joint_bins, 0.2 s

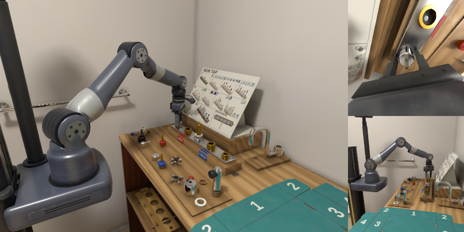R joints -23 60 52 0 68 -111, 615 232 75, 0 0 -100, -73 -69 0, 49. Torso joints 550. Base. Camera 51 -730 510, 46 82 -34, 87 -49 -1

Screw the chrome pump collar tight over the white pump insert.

128 128 128 127 129 38 113 128 128 128 128
